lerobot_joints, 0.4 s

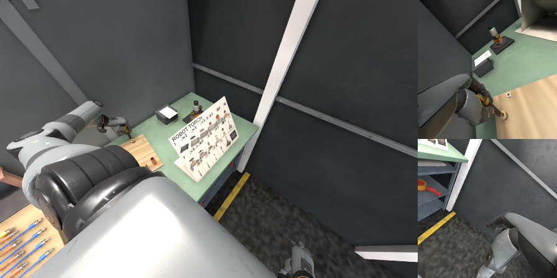R joints -48 17 -27 122 -22 -38 29, 287 -199 833, 0 1 -100, 100 0 0, 96, tips 17 -13 122, 29 106 123, 6 107 125, -18 107 121. L joints -31 68 19 52 118 -50 -66, 213 786 911, 0 0 -100, -99 -12 0, 1, tips 17 -38 122, 25 -60 125, 6 -49 122, -14 -43 56. Torso joints 798. Base. Head 40 52. Camera 108 49 1546, 48 40 -78, 64 -77 0
{"right_j1.pos": -47.7, "right_j2.pos": 16.5, "right_j3.pos": -27.3, "right_j4.pos": 122.5, "right_j5.pos": -21.6, "right_j6.pos": -38.5, "right_j7.pos": 29.5, "right_grip.pos": 100, "right_thumb_x.pos": 16.8, "right_thumb_y.pos": -12.8, "right_thumb_z.pos": 121.9, "right_index_x.pos": 29.1, "right_index_y.pos": 106.0, "right_index_z.pos": 123.5, "right_middle_x.pos": 5.6, "right_middle_y.pos": 107.1, "right_middle_z.pos": 124.6, "right_ring_x.pos": -18.0, "right_ring_y.pos": 106.9, "right_ring_z.pos": 121.1, "left_j1.pos": -30.8, "left_j2.pos": 68.0, "left_j3.pos": 19.4, "left_j4.pos": 52.3, "left_j5.pos": 118.3, "left_j6.pos": -49.8, "left_j7.pos": -65.8, "left_grip.pos": 1, "left_thumb_x.pos": 17.1, "left_thumb_y.pos": -37.7, "left_thumb_z.pos": 122.1, "left_index_x.pos": 24.7, "left_index_y.pos": -60.4, "left_index_z.pos": 125.1, "left_middle_x.pos": 5.6, "left_middle_y.pos": -49.3, "left_middle_z.pos": 122.4, "left_ring_x.pos": -13.6, "left_ring_y.pos": -43.1, "left_ring_z.pos": 56.2, "t1.pos": 797.9, "forward.pos": 0.0, "left.pos": 0.0, "turn_left.pos": 0.0, "pan.pos": 40.0, "tilt.pos": 51.6}

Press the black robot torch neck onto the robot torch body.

{"right_j1.pos": -47.7, "right_j2.pos": 16.5, "right_j3.pos": -27.3, "right_j4.pos": 122.5, "right_j5.pos": -21.6, "right_j6.pos": -38.6, "right_j7.pos": 29.4, "right_grip.pos": 100, "right_thumb_x.pos": 16.8, "right_thumb_y.pos": -12.7, "right_thumb_z.pos": 121.9, "right_index_x.pos": 29.1, "right_index_y.pos": 105.9, "right_index_z.pos": 123.5, "right_middle_x.pos": 5.6, "right_middle_y.pos": 107.0, "right_middle_z.pos": 124.6, "right_ring_x.pos": -18.0, "right_ring_y.pos": 106.8, "right_ring_z.pos": 121.1, "left_j1.pos": -31.6, "left_j2.pos": 72.5, "left_j3.pos": 24.5, "left_j4.pos": 59.1, "left_j5.pos": 121.1, "left_j6.pos": -69.7, "left_j7.pos": -81.3, "left_grip.pos": 0, "left_thumb_x.pos": 19.2, "left_thumb_y.pos": -58.6, "left_thumb_z.pos": 113.1, "left_index_x.pos": 22.7, "left_index_y.pos": -39.5, "left_index_z.pos": 116.1, "left_middle_x.pos": 5.6, "left_middle_y.pos": -48.3, "left_middle_z.pos": 122.4, "left_ring_x.pos": -13.5, "left_ring_y.pos": -43.2, "left_ring_z.pos": 56.1, "t1.pos": 797.8, "forward.pos": -0.1, "left.pos": 0.0, "turn_left.pos": 0.0, "pan.pos": 40.0, "tilt.pos": 51.6}
